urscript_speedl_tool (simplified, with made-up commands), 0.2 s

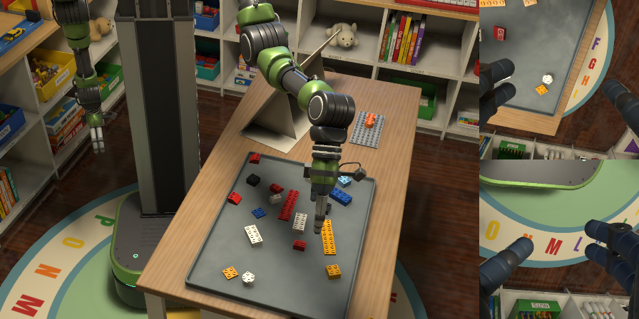R -514 1361 1644, 9 92 -37, 23 -38 -89, 45, tips 0 -32 145, 12 30 147, -12 30 147. L 184 892 863, 0 100 0, -13 0 -99, 77, tips 0 48 145, 12 -46 146, -12 -46 146. Base. Camera 1989, 1 65 76, 100 -1 0

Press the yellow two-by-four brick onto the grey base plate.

right: speedl(in_tool([-0.002, -0.002, 0.000, 0.00, 0.00, 0.00]), a=5)
right: rq_move(163)
right: set_thumb([0.000, 0.000, 0.000])
right: set_index([0.000, 0.000, 0.000])
right: set_middle([0.000, 0.000, 0.000])
left: speedl(in_tool([0.012, -0.060, 0.017, 0.01, -0.01, 0.26]), a=5)
left: rq_move(98)
left: set_thumb([0.000, 0.000, 0.000])
left: set_index([0.000, 0.000, 0.000])
left: set_middle([0.000, 0.000, 0.000])
set_base([0.000, 0.000, 0.00])
